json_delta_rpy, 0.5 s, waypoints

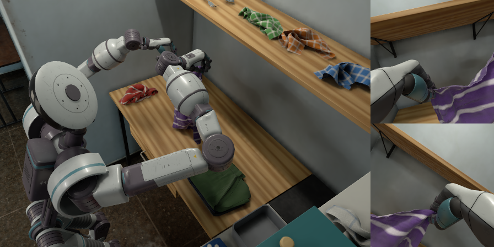R 763 90 1353, 54 3 -84, 84 5 54, 0, tips 21 51 152, 29 68 154, 6 67 154. L 763 356 1262, 41 -35 -84, -91 -10 -40, 0, tips 18 -53 153, 30 -66 156, 6 -64 156. Base. Camera 16 -878 2212, 40 58 -71, 84 -54 2

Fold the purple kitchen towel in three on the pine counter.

{"right": {"position": {"x": 0.2, "y": -21.1, "z": -8.8}, "rotation": {"roll": 0.0, "pitch": 2.1, "yaw": 4.1}, "thumb": {"thumb_x": 4.7, "thumb_y": 26.5, "thumb_z": -11.8}, "index": {"index_x": -0.3, "index_y": -18.0, "index_z": -8.0}, "middle": {"middle_x": 0.4, "middle_y": -7.6, "middle_z": -3.5}}, "left": {"position": {"x": -0.5, "y": -5.7, "z": 60.5}, "rotation": {"roll": 16.2, "pitch": -5.0, "yaw": -5.8}, "thumb": {"thumb_x": 7.4, "thumb_y": -30.9, "thumb_z": -14.1}, "index": {"index_x": -1.3, "index_y": 24.9, "index_z": -10.8}, "middle": {"middle_x": 0.5, "middle_y": 12.1, "middle_z": -6.4}}}
